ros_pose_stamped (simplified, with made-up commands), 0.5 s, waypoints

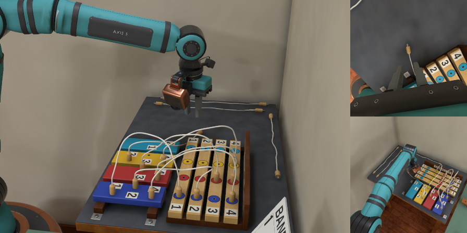R 685 -298 99, 9 5 -99, 48 -88 0, 27. Base. Camera 45 -1278 642, 46 78 -43, 86 -51 0
pose: {position: {x: 0.6854, y: -0.2985, z: 0.0985}, orientation: {x: -0.967, y: -0.248, z: -0.050, w: 0.014}}
gripper: {position: 0.0266}
base: {forward: 0.0000, left: 0.0000, turn_left: 0.000}

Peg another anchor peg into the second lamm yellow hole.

pose: {position: {x: 0.7135, y: -0.2893, z: 0.0155}, orientation: {x: -0.970, y: -0.225, z: -0.084, w: 0.019}}
base: {forward: -0.0001, left: 0.0000, turn_left: 0.000}
